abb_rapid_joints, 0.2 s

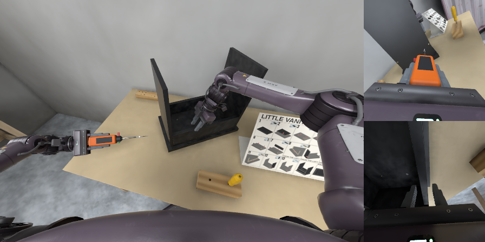R joints 89 32 -95 81 -71 21 32, 523 -70 922, -13 40 -91, -95 -32 0, 36. L joints 8 81 -34 82 -35 73 174, 433 357 928, 24 -95 -18, -83 -11 -54, 42. Torso joints 722. Base. Head 0 50. Camera 133 2 1429, 64 0 -77, 0 -100 0
T_ROB_R: MoveAbsJ [88.8,32.4,-95.0,81.3,-70.7,21.1,32.5], vmax, fine, tool0;
T_ROB_R: g_MoveTo 35.8;
T_ROB_L: MoveAbsJ [7.6,81.3,-34.5,81.8,-35.1,72.8,173.8], vmax, fine, tool0;
T_ROB_L: g_MoveTo 41.8;
Set_torso [722.1];
Set_base [0.0,0.0,0.0];
Set_head [-0.1,49.9];

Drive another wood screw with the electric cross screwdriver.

T_ROB_L: MoveAbsJ [0.8,78.8,-26.8,81.8,-37.1,72.5,173.6], vmax, fine, tool0;
T_ROB_L: g_MoveTo 31.8;
Set_base [0.2,0.1,0.0];
